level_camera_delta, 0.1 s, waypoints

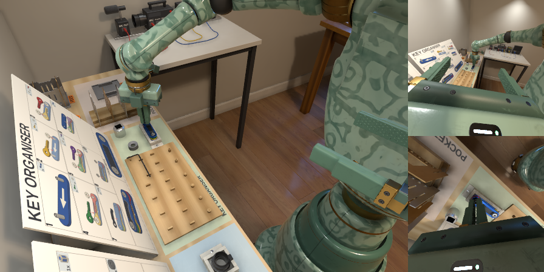R -177 532 636, -1 100 0, 99 0 -15, 5. L 179 223 236, -67 7 74, 74 12 66, 110. Base. Camera 577, 1 69 73, 100 -1 0

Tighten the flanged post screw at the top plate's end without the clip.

R500500500500574500495 L500500500 B500500500
